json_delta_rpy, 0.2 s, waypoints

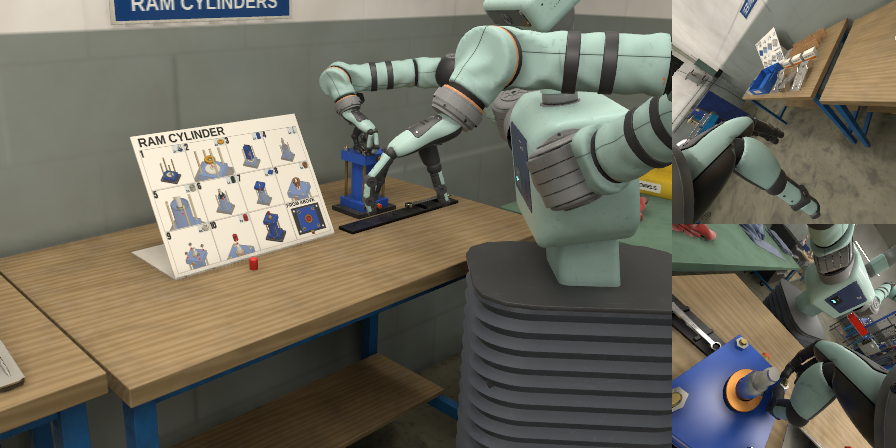R 420 -424 156, 0 0 -100, -70 71 0, 6, tips 15 26 90, 15 51 92, 5 37 53. L 328 436 309, 0 0 -100, -94 -35 0, 81, tips 13 10 103, 18 -89 104, 3 -90 105. Base. Camera 346 1295 576, 8 -94 -33, -100 -9 1

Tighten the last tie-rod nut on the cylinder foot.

{"right": {"position": {"x": 0.0, "y": 0.6, "z": -0.4}, "rotation": {"roll": -0.4, "pitch": 0.3, "yaw": 25.1}, "grip": 0.16, "thumb": {"thumb_x": -0.5, "thumb_y": -3.5, "thumb_z": 0.0}, "index": {"index_x": -1.0, "index_y": 6.0, "index_z": -1.0}, "middle": {"middle_x": 0.0, "middle_y": 0.0, "middle_z": 3.0}}, "left": {"position": {"x": 0.4, "y": 0.1, "z": -0.1}}, "base": {"forward": -0.1, "left": -0.1, "turn_left": 0.0}}
